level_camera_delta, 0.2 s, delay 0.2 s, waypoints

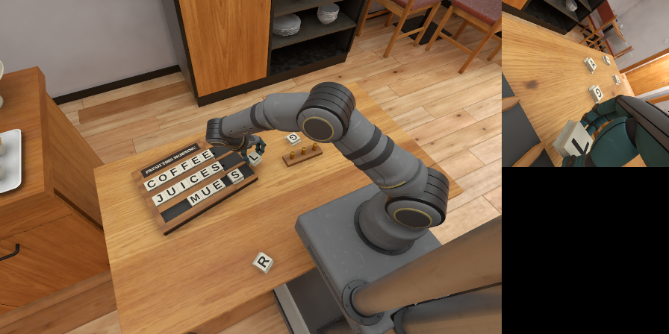R 12 738 524, 14 98 -15, 72 0 69, 35, tips 13 14 105, 20 62 105, 5 62 105. Base. Camera 794, 0 84 55, 100 0 0

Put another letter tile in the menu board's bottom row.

R488502485500517499486t501517497i499490498m499492498 B500500500
